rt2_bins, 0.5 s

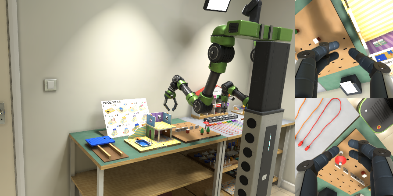R 388 -258 204, 0 0 -100, -76 66 -1, 17, tips 0 -18 145, 12 17 146, -12 16 146. L 540 192 231, -7 -10 -99, 57 81 -12, 18, tips 0 18 145, 12 -17 147, -12 -17 147. Base. Camera -923 1455 680, 80 -56 -19, -57 -82 5

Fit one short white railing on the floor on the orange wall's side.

0 128 128 128 128 128 128 221 128 128 128 128 128 128 128 128 128 133 39 88 130 128 63 219 128 128 128 128 128 128 128 128 128 128 128 128
